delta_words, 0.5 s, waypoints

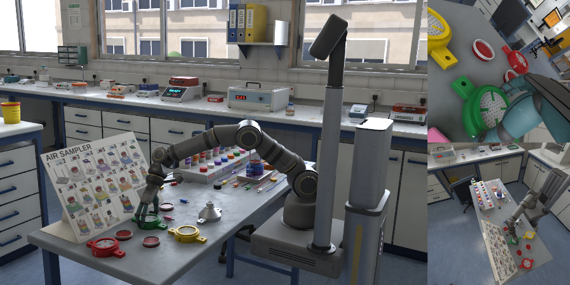R -212 584 1285, 0 100 0, -46 0 -89, 74, tips 13 -2 104, 18 84 105, 3 84 106. Base. Camera 606, 0 24 97, 100 -1 0

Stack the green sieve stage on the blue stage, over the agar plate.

R right 4 up 41 away 6 cw 4 close 16t501522500i499485501m501494500 B500500500
